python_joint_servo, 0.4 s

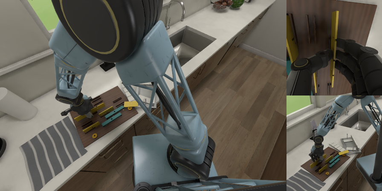R joints -54 27 8 119 -21 26 48, 387 514 981, 17 10 -98, 85 49 20, 0, tips 0 -13 175, 30 8 177, 0 8 177, -30 8 177. Torso joints 539. Camera 10 196 1677, 55 -6 -83, -11 -99 0
arm.servo_j([-0.937, 0.466, 0.133, 2.069, -0.362, 0.461, 0.843])
arm.gripper.move(0.000)
arm.move_thumb(0.000, -0.013, 0.175)
arm.move_index(0.030, 0.008, 0.177)
arm.move_middle(0.000, 0.008, 0.177)
arm.move_ring(-0.030, 0.008, 0.177)
torso.move(0.539)

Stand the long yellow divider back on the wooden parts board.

arm.servo_j([-0.948, 0.483, 0.123, 2.068, -0.371, 0.455, 0.853])
arm.move_thumb(0.000, 0.014, 0.160)
arm.move_index(0.030, -0.004, 0.172)
arm.move_middle(0.000, -0.003, 0.172)
arm.move_ring(-0.030, -0.004, 0.172)
